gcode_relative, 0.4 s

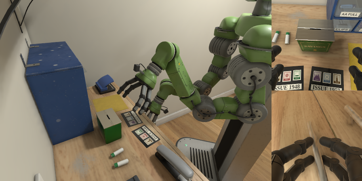R 461 156 668, 38 40 -83, -45 87 22, 8, tips 18 -12 147, 18 12 147, -18 12 147, -18 -12 147. L 504 320 931, 49 50 -72, 72 -70 0, 120, tips 18 68 146, 18 -68 147, -18 -68 147, -18 68 147. Camera 354 802 1279, 22 -83 -51, -97 -26 2

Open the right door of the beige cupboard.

T1 G91 G1 X-2.2 Y-3.7 Z-0.7 A0.0 B0.1 C0.5 S0.0
T1 M100 (thumb) 0.0 7.3 -3.1
T1 M100 (index) 0.0 -8.9 -3.9
T1 M100 (middle) 0.0 -8.9 -3.9
T1 M100 (ring) 0.0 8.9 -3.9
T2 G91 G1 X2.6 Y4.5 Z1.2 A0.0 B0.0 C0.0 S119.8
